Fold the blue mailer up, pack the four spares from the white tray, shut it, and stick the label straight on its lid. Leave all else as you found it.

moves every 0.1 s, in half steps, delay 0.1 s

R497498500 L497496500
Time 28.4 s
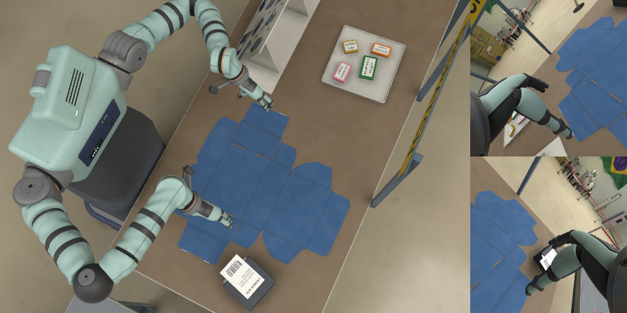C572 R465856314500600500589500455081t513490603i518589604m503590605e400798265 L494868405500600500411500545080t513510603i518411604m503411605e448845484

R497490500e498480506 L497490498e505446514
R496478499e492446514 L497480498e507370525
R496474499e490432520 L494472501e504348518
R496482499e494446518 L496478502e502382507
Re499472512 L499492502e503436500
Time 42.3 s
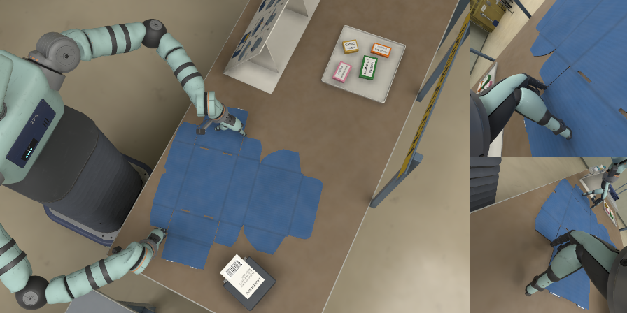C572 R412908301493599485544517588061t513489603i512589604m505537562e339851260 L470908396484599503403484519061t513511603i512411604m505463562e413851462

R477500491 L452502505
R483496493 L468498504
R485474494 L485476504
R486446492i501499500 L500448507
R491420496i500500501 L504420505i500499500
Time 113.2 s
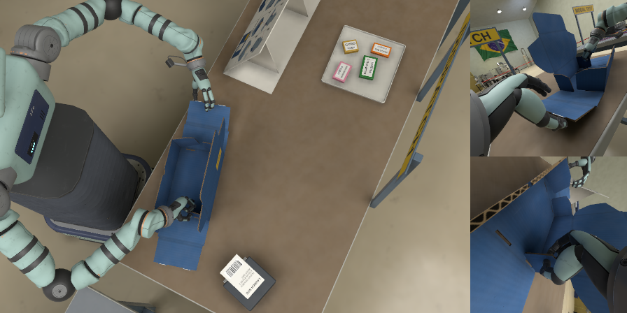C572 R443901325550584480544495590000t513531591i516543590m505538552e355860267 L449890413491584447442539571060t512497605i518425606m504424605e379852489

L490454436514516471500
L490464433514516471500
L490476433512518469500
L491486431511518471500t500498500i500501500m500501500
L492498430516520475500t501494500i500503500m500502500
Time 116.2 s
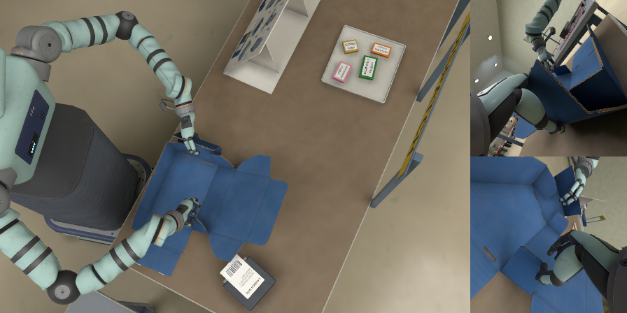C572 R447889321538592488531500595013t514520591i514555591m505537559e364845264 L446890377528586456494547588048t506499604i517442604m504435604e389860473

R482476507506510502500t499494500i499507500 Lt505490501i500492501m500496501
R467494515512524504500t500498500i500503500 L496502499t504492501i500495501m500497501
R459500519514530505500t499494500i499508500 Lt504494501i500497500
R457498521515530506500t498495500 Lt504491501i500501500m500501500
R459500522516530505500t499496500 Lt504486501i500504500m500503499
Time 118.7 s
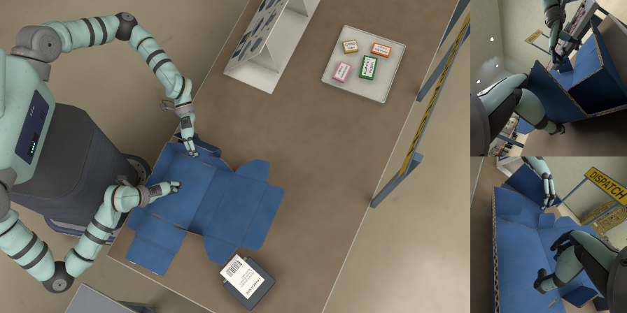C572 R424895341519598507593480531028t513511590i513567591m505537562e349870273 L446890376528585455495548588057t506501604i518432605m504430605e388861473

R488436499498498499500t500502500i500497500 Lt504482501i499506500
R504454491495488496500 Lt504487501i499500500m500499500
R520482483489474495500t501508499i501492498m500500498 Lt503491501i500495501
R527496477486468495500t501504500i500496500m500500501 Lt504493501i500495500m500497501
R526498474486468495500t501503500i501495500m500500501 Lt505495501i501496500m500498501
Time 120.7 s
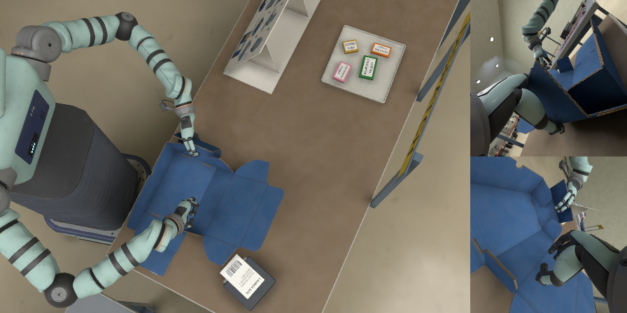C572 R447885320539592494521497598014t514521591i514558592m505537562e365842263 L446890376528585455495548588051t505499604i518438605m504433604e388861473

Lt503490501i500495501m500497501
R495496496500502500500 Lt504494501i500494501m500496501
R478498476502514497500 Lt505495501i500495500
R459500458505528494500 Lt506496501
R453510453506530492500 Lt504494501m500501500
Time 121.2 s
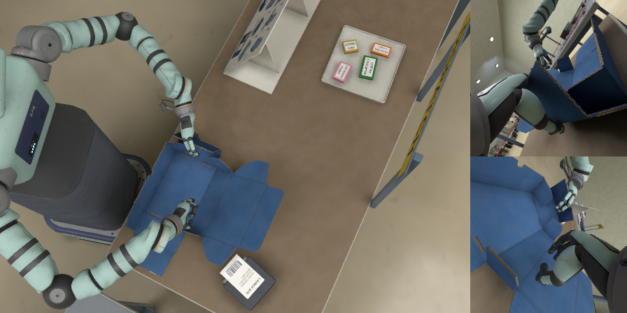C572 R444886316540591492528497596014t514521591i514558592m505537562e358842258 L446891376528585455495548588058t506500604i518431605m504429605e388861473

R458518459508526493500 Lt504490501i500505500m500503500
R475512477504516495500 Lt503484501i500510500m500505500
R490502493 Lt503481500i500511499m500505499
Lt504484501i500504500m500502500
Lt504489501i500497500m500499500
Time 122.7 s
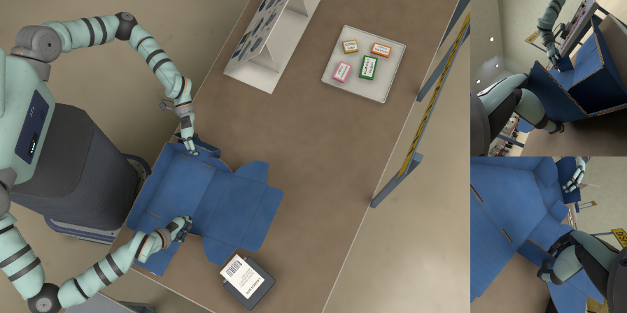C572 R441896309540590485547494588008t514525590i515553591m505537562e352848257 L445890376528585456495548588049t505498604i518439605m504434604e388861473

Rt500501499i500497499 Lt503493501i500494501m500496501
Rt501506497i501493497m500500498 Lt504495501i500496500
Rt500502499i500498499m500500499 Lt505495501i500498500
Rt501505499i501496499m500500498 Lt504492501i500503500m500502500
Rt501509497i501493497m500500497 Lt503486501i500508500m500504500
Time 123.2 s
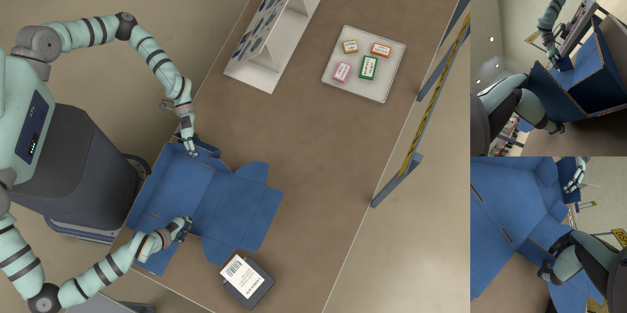C572 R441896309540590485547494588003t515527589i515550590m505537561e352848257 L445890376528585455495548588057t506500604i518431605m504429605e388861473

Rt502516492i503487492 Lt503480500i500511499m500506499
Rt502513493i502490494 Lt503482500i500506499m500504499
Rt499498502i498507505m500500502 Lt503487501i500499500m500499500
Ri498509506 Lt503491501i500494501m500497501
Rt500499501i499505504m500499502 Lt504493501i500494501m500497501
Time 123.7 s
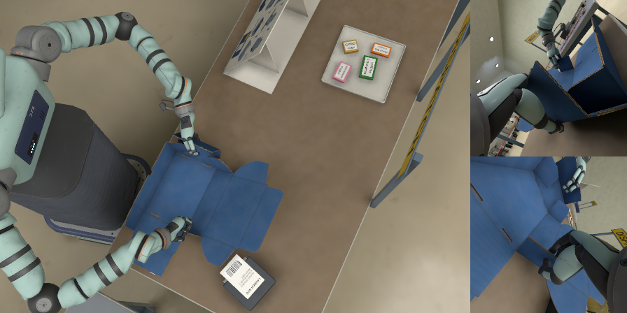C572 R441896309540590485547494588000t515530590i516545589m505538561e352848257 L445890376528585456495548588051t505499604i518437605m504432605e388861473

Rt501504498i501496499m500499499 Lt505495501i500496500m500498500
Rt501509496i502490495m500500497 Lt505495501
Rt502514493i503487492m500500497 Lt504492501i499503500m500501500
Rt503517490i503487491 Lt503487501i499507500m500504500
Rm500500497 Lt503481500i499511499m500506499
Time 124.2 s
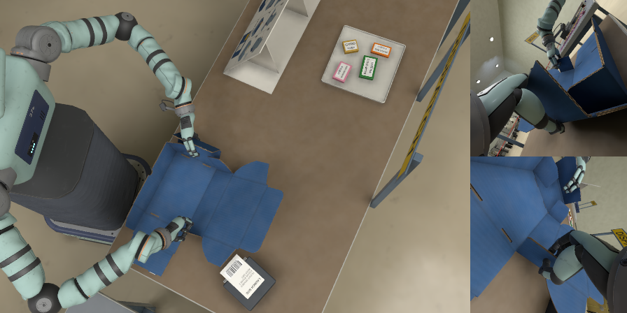C572 R441896309540590485547494588000t515531589i516543589m505538560e352848257 L446890376528585455495548588056t506500604i518432606m504430605e388861473

Rt503518489i503486491 Lt503482500i500506499
Lt504487501i500500499m499500500
Rm500500497 Lt503492501i500497501m500498501
L498498503t501497500i500499500m500499500
L499494504t500501500i500501500
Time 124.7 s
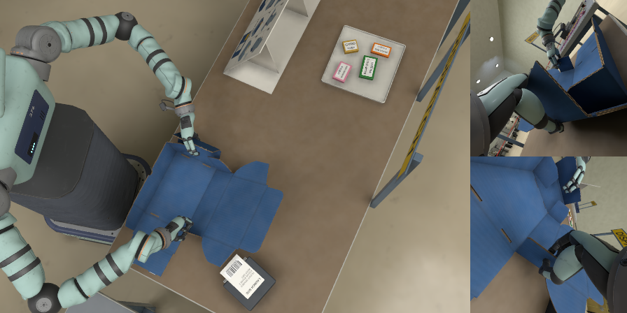C572 R441896309540590485547494588000t515531590i516543590m505539558e352848257 L445890376528585456495548588053t505499604i518435605m504432605e388861473

L498492506t500502500i500501500m500499500
Rm500500498 L500490507t500501500i500501500m500499500
L500490507t500501500i500499500
L501488506t500502500i500497500m500497500
L501488506t503508500i500485500m500488500
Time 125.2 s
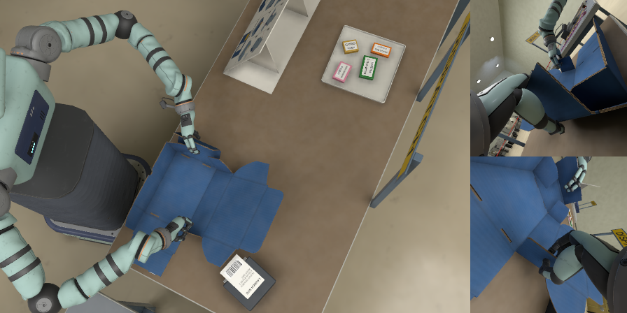C572 R441896309540590485547494588000t515531590i516543590m505540556e352848257 L446889378528585455494548587054t505501604i518436605m504431605e388860474

L501488506t504502500i500489500m500494500
L501486508t505505500i500486500m500491500
L501482508t504503500
L501480508t504505499i500489499m499489500
L500472510502500501500i500496500m499495500
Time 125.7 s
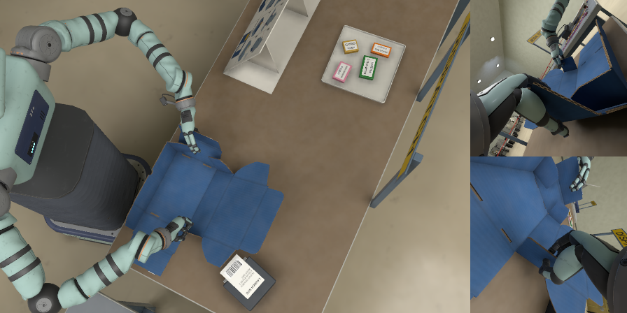C572 R441896309540590485547494588000t515531590i516543590m505540556e352847257 L447885380529585455494548587077t510508604i518419605m504419605e388857476

L499452512506502502500i500494499m500493500
L496436509513506502500
L491442499522510507500
L488454489529512508500
L487462483530512510500
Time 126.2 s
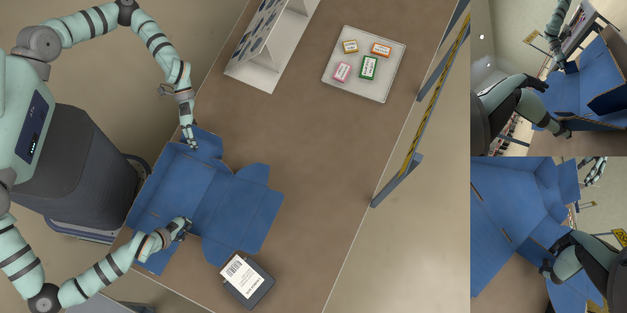C572 R441896309540590485547494588000t515531590i516543590m505540556e352847257 L446873381523591465498536593080t512510603i518411604m504411605e397843477

L487468483529510508500
L491480491516506505500
hold
hold
L499498502500500500500
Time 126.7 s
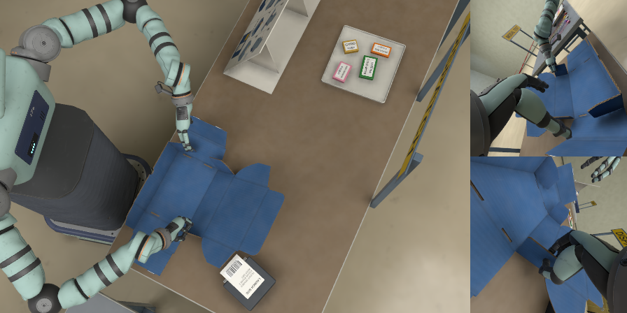C572 R441896309540590485547494588000t515531590i516543590m505540556e352847257 L444868379517596479502521598080t513510603i518411604m504411605e402836474

hold
hold
hold
hold
hold
hold
hold
hold
hold
hold
hold
L497496500
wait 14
L489512467510506507500
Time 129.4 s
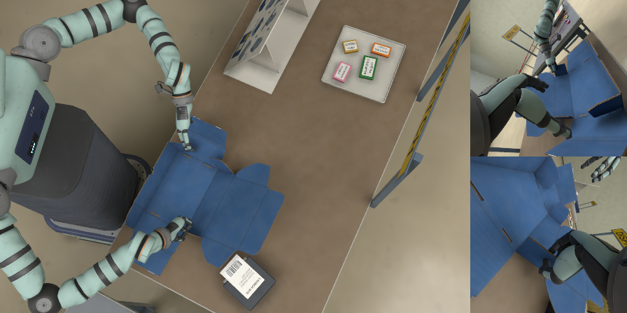C572 R441896309540590485547494588000t515531590i516543590m505540556e352847257 L444868379517596479502521598080t513510603i518411604m504411605e402836474

L481528434519512514500
L479536423521514515500
L477544426519512514500
L478554439517508510500
L480564453512504507500
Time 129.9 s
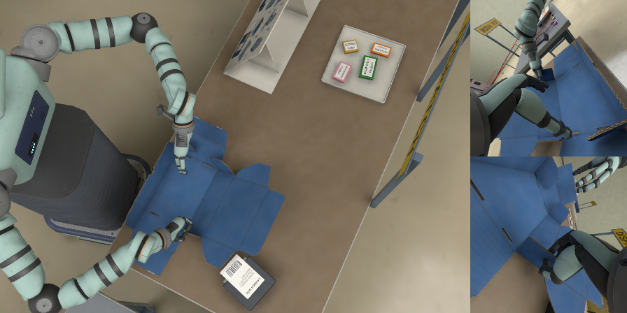C572 R441896308540590485547494588000t515531590i516543590m505540556e352847257 L438880361503600496511503599080t513510603i518411604m504411605e411838452

L487572471506502505500
L492580484503502502500
L495584494502500501500
L497580500
L498560503
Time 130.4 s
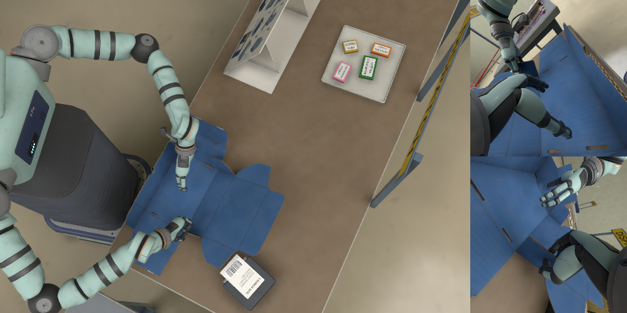C572 R441896308540590485547494588000t515531590i516543590m505540556e352847257 L436903357500600500512500599080t513510603i518411604m504411605e408850444

L497540500
L499530502
R495498504500502500500 L499526502
R479498515496512505500 L498524503m499499501
R462498524493520510500 Lm499499502
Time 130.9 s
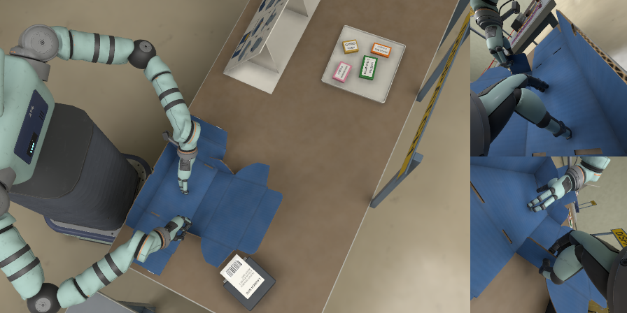C572 R438895310539591482550495586000t515531590i516543590m505540556e351848257 L436909357501600498512502599080t512511603i518411604m504411603e406854443

R456506530493522510500i503486489m500499499 Lm499499503
R458514531497522508500
R459522529501520506500 Lt501499500m499498503
R464526526503518502500t503518487m500499498
R479518515503512502500
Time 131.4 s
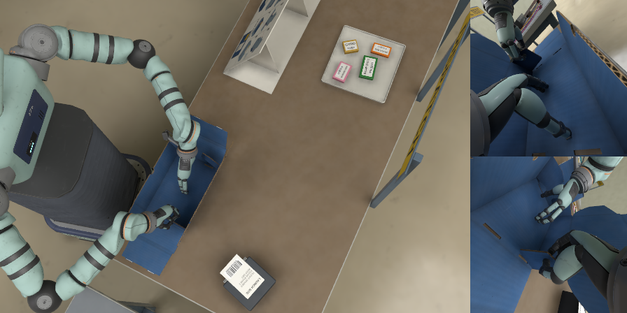C572 R427899318530592474566500575000t514531591i516543590m505539554e348856259 L436909357501600497512503599080t512511603i518411604m504411604e406854443

R491506506 Lt502499500
Lm498497502
Lt502498500
R498498499 Lt502497501
Lt502496501m498497502
Lt502495502
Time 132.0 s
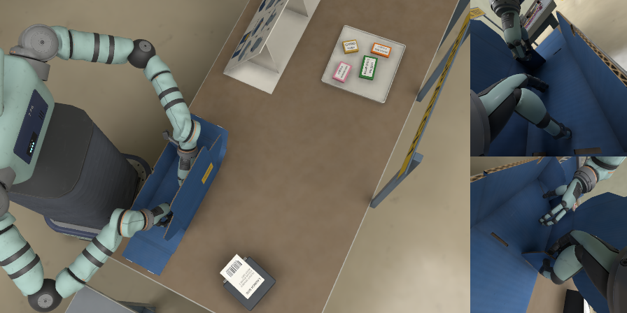C572 R426900319529592475567500574000t514531591i516543590m505538553e348857260 L436909357501600496512504599080t513510603i518411604m504411605e406854443

Lt502493502m497497502
Lt502492502
hold
Lt502494501
Lt502495501m497497501
Lt502496500
Lt502497500
hold
Lt503496501
hold
hold
hold
Lm496497501
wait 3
Lt503496501m496497500
hold
hold
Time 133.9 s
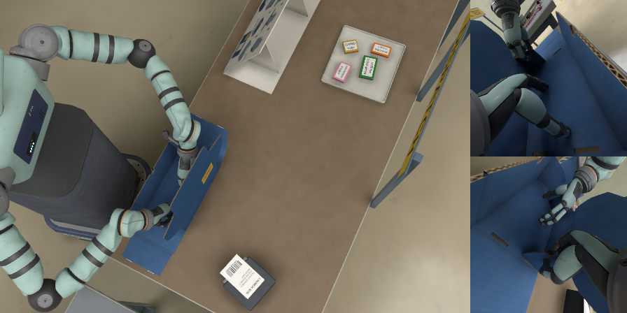C572 R426900319529592475567500574000t514532591i516543590m505538553e348857260 L436909357501600497513503599080t513509603i518411604m504410605e406854443

hold
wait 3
L500516500
R501496498502500504500 L500482500
R502494497504500508500 L498440499
L498406499t499501501m501501500
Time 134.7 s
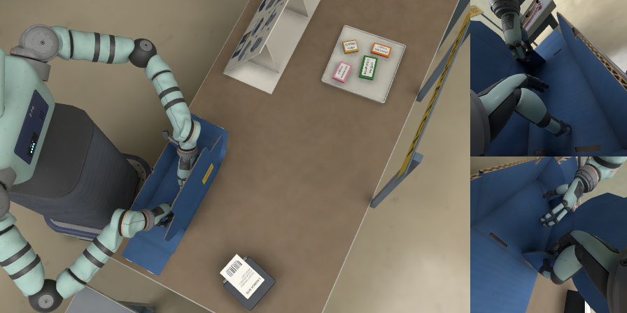C572 R427900319526594476567500574000t514532590i516543590m505538553e349855259 L436903357500600499513501599080t515506603i518411604m500407606e408850444

L496398502t498503500m503503500
R496500499500502500500 L496398502t498504500
L497406500
L497444500
L499482502t499501500
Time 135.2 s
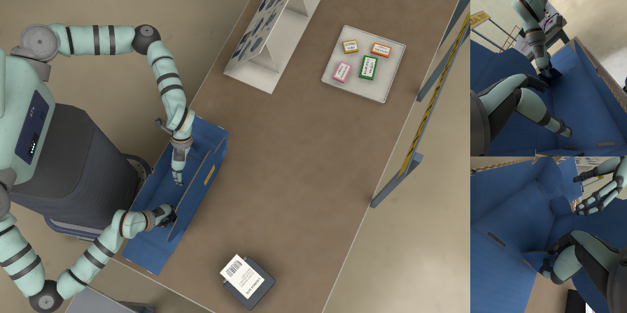C572 R427900319526594477567500574000t514532590i516543590m505538553e349855259 L436880357500600500512500599080t513510603i518411604m503410605e413837447

hold
hold
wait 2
L496498502
hold
hold
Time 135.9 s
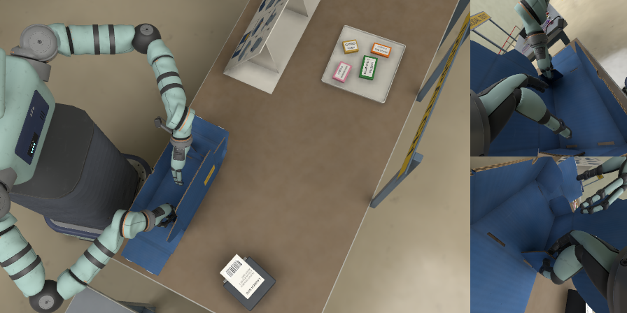C572 R427900319526594477567500574000t514532590i516543590m505538553e349855259 L436880357500600500512500599080t513510603i518411604m503410605e413837447

L497498500
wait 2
Lt500501500i500499500
Lt500506498i500493497m500496498
Lt498513493i500486492m500489494
Lt499517489i500483489m500483489
Lt500515488i500485488m500484488
Li500489490
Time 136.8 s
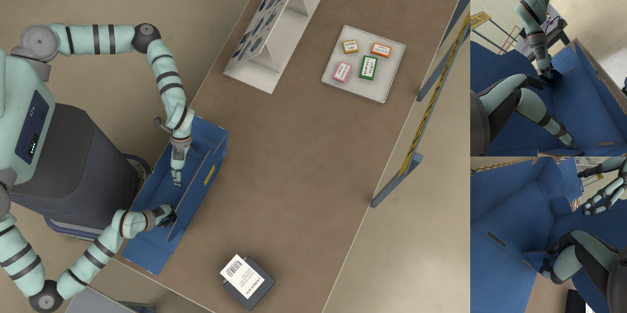C572 R427900319526594477567500574000t514532590i516543590m505538553e349855259 L436880357500600500512500599080t512525596i518398598m503397598e413837447

Li500492492m501494495
Lt501502498i500497497
hold
L499490512495494504500t500499501i500503502m500501501
L502478531490484510500t500499501
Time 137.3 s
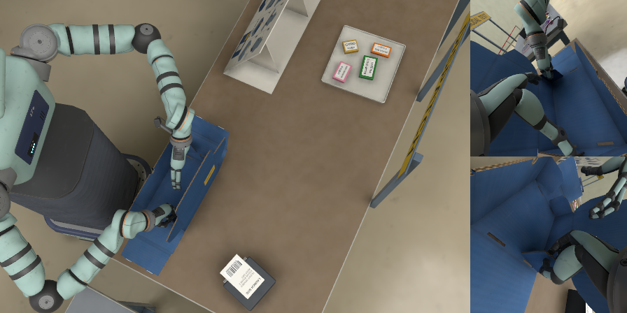C572 R427900319526594477567500574000t514532590i516543590m505538553e349855259 L436879357500600500512500599080t513531589i518390590m504389591e412837449

L505468544485476514500m500501500
L505466548484474515500t500495504i500505503m500503501e484492560
L505466548484474515500t500499501i500502502m500503502
L504468545484474515500t500497502i500503502m500502501
L506468546485474514500t500491506i500506504m500504502
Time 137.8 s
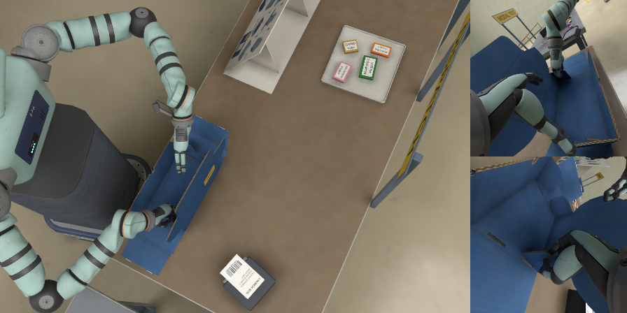C572 R427900319526594476567500574000t514532590i516543590m505538553e349855259 L437871369488598484488515598080t513528592i518394593m504393593e407836465

L506472549485476517500t500497503i500502502m500503503
L510482557485476517500i500503503m500503504
L516498569487476518500t500501500i500501501m500503503
L522514578490478517500t500499501i500504503m500505504
L527528582493482517500t500497502i500503502
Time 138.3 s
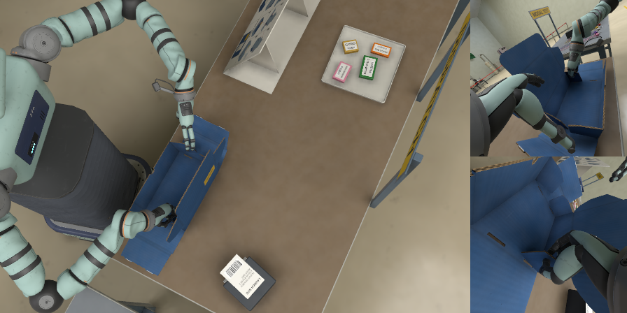C572 R427900319526594476567500574000t514532590i516543590m505538553e349855259 L441868385479592467462523590080t513524596i518398597m504397597e398836480

L529538583493484517500t500497502i500504503m500505503
L529540583493484517500t500497502i500503502
L527544582493482517500t500497502i500505503m500504503
L523550577493482517500t500496502
L512562548493486517500m500503502
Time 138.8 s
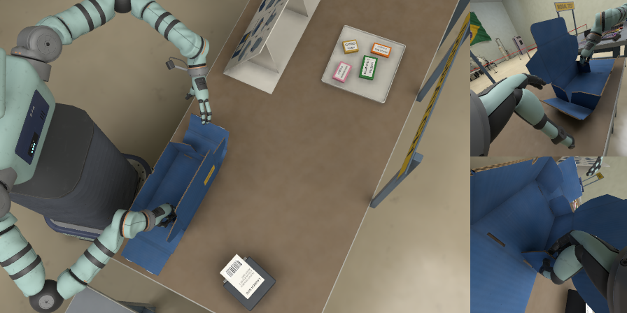C572 R427900319526594476567500574000t514532590i516543590m505538553e349855259 L449879407471585456444522580080t513520599i518404601m504403602e389842486

L495574504491488516500t500497502
L481566471491492513500t500496502i500505502m500504501
L475538460494496508500t500488503i500510503m500506501e500526483
L476510458497496500500t500490503i500508503m500504501
L475488460499492494500t500497501i500501500m500500499
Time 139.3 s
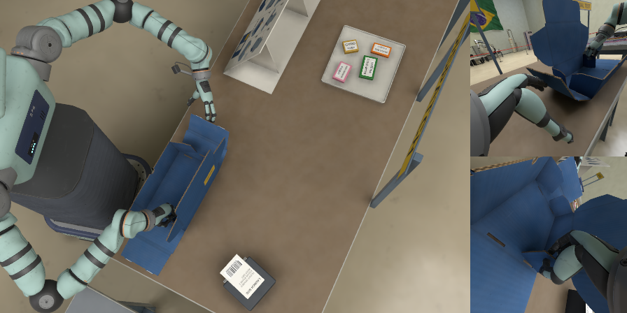C572 R427900319526594476567500574000t514532590i516543590m505538553e349855259 L446894405465577447435520573080t513511602i517412604m504409603e387851483

L471480462501488491500t500508498i500491497m500494498
L471478462504488488500t500510496i500490495m500493497
L474482461504486488500i501492497m500495499
L474486461504486488500t500505497i501492496m500496498
L472490460505486486500t500504498i501492496m500496498
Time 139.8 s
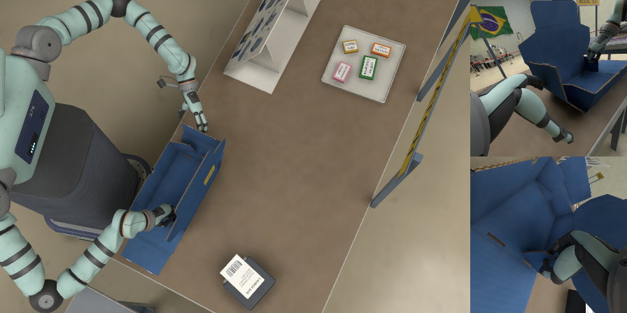C572 R427900319526594476567500574000t514532590i516543590m505538553e349855259 L440890394479581446429525566080t513517600i517404600m504403601e386845487

L472492460505486486500t499504498i501494496
L471494459504488488500t500503498i501496496m500498498
L472498457504488488500
L478502462505484486500m500499499
L480504463505482486500
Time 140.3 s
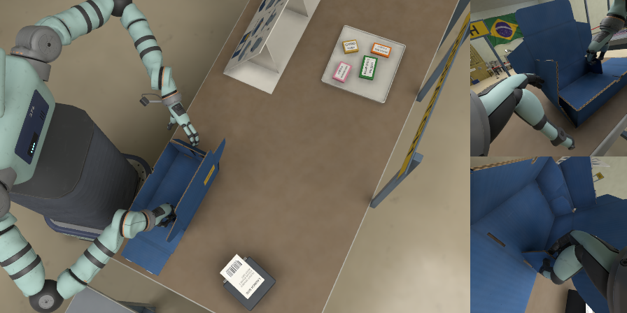C572 R427900319526594476567500574000t514532590i516543590m505538553e349855259 L433890383495585448425531558080t513521597i518397595m504400599e383854484

L480504463508482489500t500500501i500503503m500500501e473578458
L480506463510480490500e475572450
R498500499 L485504469509482491500i500504503e479556455
L492502484t500496502i501502501m500503501
L496502495503498500500t500500499i501503501m500501500
